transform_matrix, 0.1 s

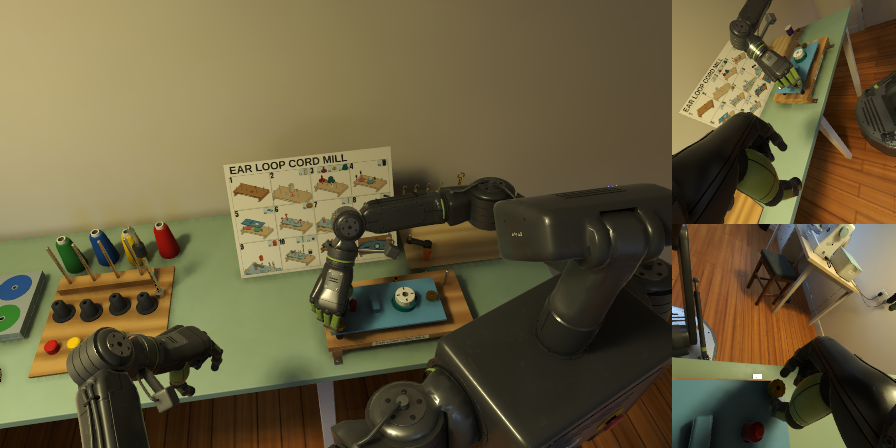R 388 134 868, -1 -1 -100, -64 77 0, 18, tips 14 24 124, 15 70 125, 6 44 74, -10 40 66, -21 39 59. L 332 432 996, -1 -1 -100, -40 92 0, 25, tips 15 -19 125, 15 -74 125, 7 -44 74, -10 -41 66, -21 -39 60. Base. Camera -144 405 1770, 63 -32 -71, -48 -88 -3
right matrix: -0.768 -0.641 -0.007 0.388 -0.641 0.768 -0.006 0.134 0.009 -0.001 -1.000 0.868; gripper: 0.018; thumb: 0.014 0.024 0.124; index: 0.015 0.070 0.125; middle: 0.006 0.044 0.074; ring: -0.010 0.040 0.066; little: -0.021 0.039 0.059
left matrix: -0.915 -0.402 -0.010 0.332 -0.402 0.915 -0.006 0.432 0.011 -0.001 -1.000 0.996; gripper: 0.025; thumb: 0.015 -0.019 0.125; index: 0.015 -0.074 0.125; middle: 0.007 -0.044 0.074; ring: -0.010 -0.041 0.066; little: -0.021 -0.039 0.060
base: 0.000 0.000 0.000

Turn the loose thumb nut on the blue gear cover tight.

right matrix: -0.425 -0.905 -0.003 0.388 -0.905 0.425 -0.001 0.135 0.002 0.002 -1.000 0.863; gripper: 0.015; thumb: 0.015 0.028 0.124; index: 0.015 0.066 0.125
left matrix: -0.915 -0.402 -0.009 0.332 -0.402 0.915 -0.006 0.432 0.011 -0.002 -1.000 0.996; thumb: 0.015 -0.019 0.124; ring: -0.010 -0.040 0.065; little: -0.022 -0.039 0.059
